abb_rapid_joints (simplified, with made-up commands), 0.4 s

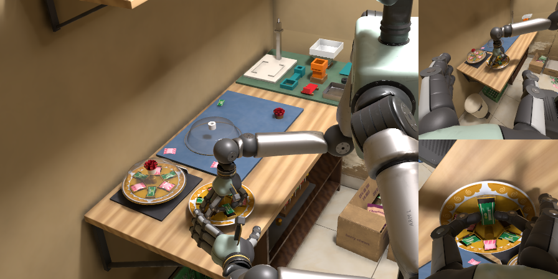R joints 9 -6 -13 88 -30 -97 7, 492 -67 52, 3 2 -100, 81 58 4, 20, tips 0 -21 129, 23 90 138, 0 17 131, -23 90 139. L joints -36 59 34 113 -58 44 105, 403 310 351, 34 -91 -22, -91 -26 -32, 126, tips 0 76 145, 23 -74 147, 0 -74 147, -23 -74 147. Torso joints 887. Camera 170 1180 1230, 23 -79 -57, -97 -22 -8
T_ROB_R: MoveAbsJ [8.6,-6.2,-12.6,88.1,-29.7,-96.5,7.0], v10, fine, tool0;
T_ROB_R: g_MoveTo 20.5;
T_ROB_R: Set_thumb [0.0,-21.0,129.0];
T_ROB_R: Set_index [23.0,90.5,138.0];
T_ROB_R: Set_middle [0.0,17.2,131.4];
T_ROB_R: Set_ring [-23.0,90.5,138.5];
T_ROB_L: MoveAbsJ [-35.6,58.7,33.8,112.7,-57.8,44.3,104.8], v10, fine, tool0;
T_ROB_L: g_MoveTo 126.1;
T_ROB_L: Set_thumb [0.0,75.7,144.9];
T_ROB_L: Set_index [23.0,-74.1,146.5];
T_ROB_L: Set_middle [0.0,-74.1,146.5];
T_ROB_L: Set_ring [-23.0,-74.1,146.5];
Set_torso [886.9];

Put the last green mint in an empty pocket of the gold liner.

T_ROB_R: MoveAbsJ [8.6,-5.6,-13.5,87.2,-29.2,-95.5,8.0], v20, fine, tool0;
T_ROB_R: g_MoveTo 5.8;
T_ROB_R: Set_thumb [0.0,-18.3,127.9];
T_ROB_R: Set_index [23.0,90.5,137.9];
T_ROB_R: Set_middle [0.0,13.3,130.0];
T_ROB_R: Set_ring [-23.0,90.4,138.6];
